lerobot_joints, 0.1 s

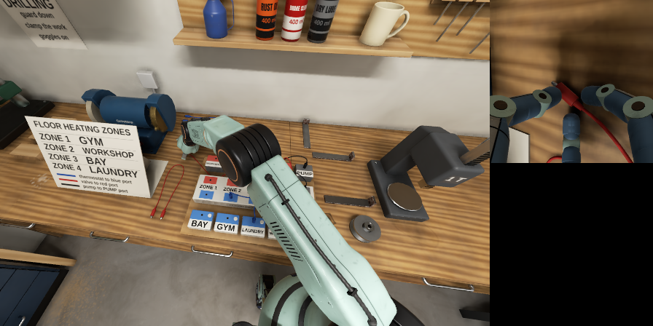R joints -44 62 59 12 25 154, 537 570 21, 28 45 -85, -43 -73 -53, 24, tips 0 -20 146, 17 10 147, -17 10 146. Torso joints 313. Base. Camera 41 219 675, 57 7 -82, 13 -99 0
{"j1.pos": -43.5, "j2.pos": 62.0, "j3.pos": 59.4, "j4.pos": 11.8, "j5.pos": 24.9, "j6.pos": 154.0, "grip.pos": 17, "thumb_x.pos": 0.0, "thumb_y.pos": -19.6, "thumb_z.pos": 146.4, "index_x.pos": 17.1, "index_y.pos": 9.8, "index_z.pos": 146.9, "middle_x.pos": -17.2, "middle_y.pos": 10.0, "middle_z.pos": 146.3, "t1.pos": 312.7, "forward.pos": 0.0, "left.pos": 0.0, "turn_left.pos": 0.0}

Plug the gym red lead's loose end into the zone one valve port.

{"j1.pos": -43.5, "j2.pos": 62.9, "j3.pos": 59.0, "j4.pos": 12.1, "j5.pos": 24.3, "j6.pos": 153.7, "grip.pos": 17, "thumb_x.pos": 0.0, "thumb_y.pos": -20.0, "thumb_z.pos": 146.1, "index_x.pos": 17.1, "index_y.pos": 9.7, "index_z.pos": 147.0, "middle_x.pos": -17.7, "middle_y.pos": 10.6, "middle_z.pos": 146.4, "t1.pos": 312.8, "forward.pos": 0.0, "left.pos": -0.1, "turn_left.pos": 0.0}
